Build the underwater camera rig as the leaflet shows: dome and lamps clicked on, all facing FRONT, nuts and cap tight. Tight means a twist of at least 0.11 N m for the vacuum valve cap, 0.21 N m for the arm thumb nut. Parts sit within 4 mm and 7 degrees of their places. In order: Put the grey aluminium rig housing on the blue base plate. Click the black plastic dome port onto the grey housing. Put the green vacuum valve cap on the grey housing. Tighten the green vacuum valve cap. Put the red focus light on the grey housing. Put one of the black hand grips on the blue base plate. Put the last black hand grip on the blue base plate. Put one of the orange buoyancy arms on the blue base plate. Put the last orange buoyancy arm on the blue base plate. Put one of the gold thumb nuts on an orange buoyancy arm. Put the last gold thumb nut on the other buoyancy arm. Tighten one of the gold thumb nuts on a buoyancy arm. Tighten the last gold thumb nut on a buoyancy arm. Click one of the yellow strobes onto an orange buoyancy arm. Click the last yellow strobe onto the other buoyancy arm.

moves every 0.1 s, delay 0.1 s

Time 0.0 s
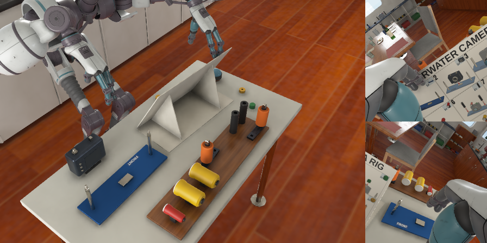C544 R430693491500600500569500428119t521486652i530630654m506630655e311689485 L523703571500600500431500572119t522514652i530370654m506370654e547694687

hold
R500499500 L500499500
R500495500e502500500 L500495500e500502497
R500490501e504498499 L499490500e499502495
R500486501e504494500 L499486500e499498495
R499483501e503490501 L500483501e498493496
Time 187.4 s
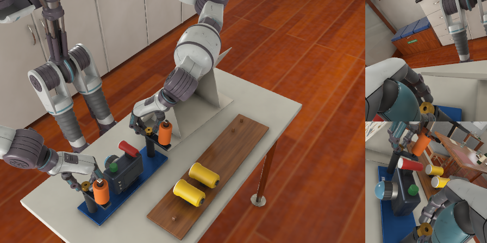C544 R426729418499600500598501519019t520538653i534577654m509577654e302621413 L472729478500600499600500494018t522462652i533424653m509422653e530656577

Ri498493498m500495498 L498500500501503500500m499512495
R501500501t504516495 Lt501474491i499509497m499511495
Lt501475491
Rt503511497i499495499m500497499 Lt501483495i499506498m500507497
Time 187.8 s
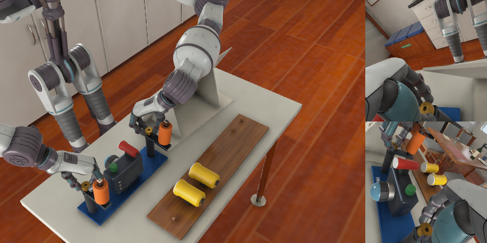C544 R426729418500600500599500515019t520538653i533577654m509577653e300621414 L472729478500600500599500489018t522462652i534425653m508423653e530656574

R501500501500499500500t500503500i500499500m500499500 L498500500500499500500t500496499i500501500m500502500
R501500501500498500500t500499500i500501500m500501500 L498500500500498500500t500501500i500499500m500499500
R501500501500497500500 L499500500500497500500
R500500500500495500500i500501500m500502500 L499500500500495500500i500499500m500499500
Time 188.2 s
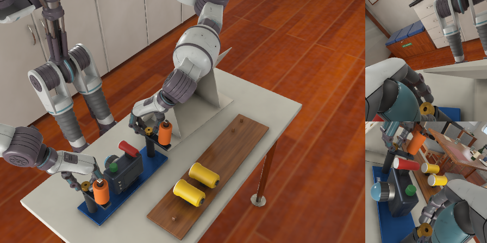C544 R426729418500600500599500517022t520536653i534578654m509577653e300621413 L472728478501600500600499491021t522464653i534424653m508422654e530656574

R500500500500487500500t500500499i500501500m500502500 L500500500500487500500t500500499i500499500m500499500e504499513
R500500500500478500500t500498500i500504500m500504500 L500500500500478500500t500501500i500497500m500497500
R500500501500472500500t500497500m500504500 L500500500499472500500m500498500
R501500500500469500500i500502500 L500500500499469501500t501500500e506500532
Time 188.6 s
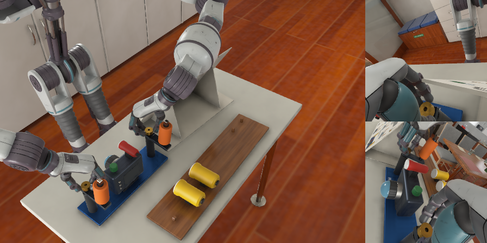C544 R426729418500600500594500533025t520535653i534580654m508580654e303621412 L472729478501600501600499508024t521466652i534422653m508420653e531656578

R501500500500467500500m500501500 L500500501499467501500
R501500500500464501500t501500500 L500500501499464501500i500501500
R500500500500461501500i500501500m500501500 L499500501499461500500
R500500500501460501500m501501501e539503486 L499500501499460500500t500499500e495521535
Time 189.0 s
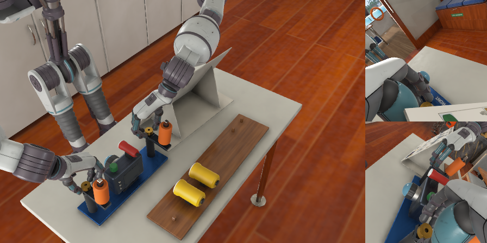C544 R426729418501600499565500576029t520533653i534582654m509582654e311623409 L472729478500600501582499557026t522466652i534421653m508419653e533655590

R500500500501460501500 L500499500499461500500i500499500e486539536
R501501500500461502500 L500501501499461500500t500500501m501499500
R501500500499460502500 L501499500498459499500
R501500499499459502500 L500499500498458499500
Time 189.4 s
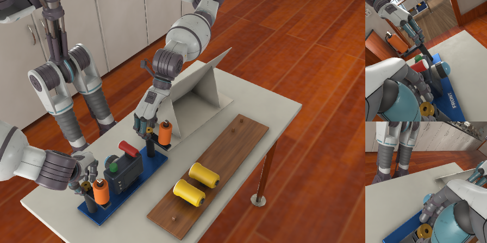C544 R426728418502600500516500599030t521532653i534583654m509583655e325624404 L472728478500600501541499591027t522466653i534420653m508419653e530666602

R500501499500462502500e539500492 L499500500499462500500i500499501
R500500499500468502500 L500499499499468499500t500501500i500498501m500499501
R500500499499479502500 L501500499499479499500i500498501
R500500500499490501500 L500500500499490499500i500498500
